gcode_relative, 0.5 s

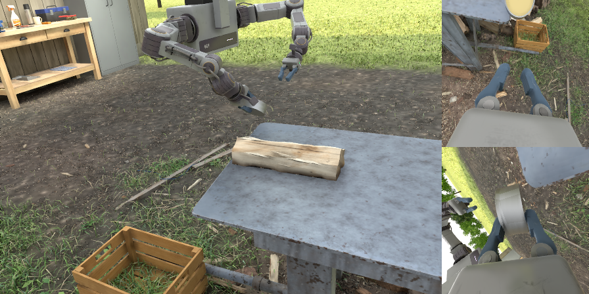R 388 -230 725, 0 77 -64, 1 -64 -77, 32. L 370 57 750, 0 -82 -57, -100 0 0, 20. Base. Camera 1131 -1254 1137, -60 68 -42, 77 63 -10

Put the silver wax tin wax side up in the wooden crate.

T1 G91 G1 X-70.3 Y-96.5 Z-5.4 A-6.8 B-0.6 C1.3 S0.0
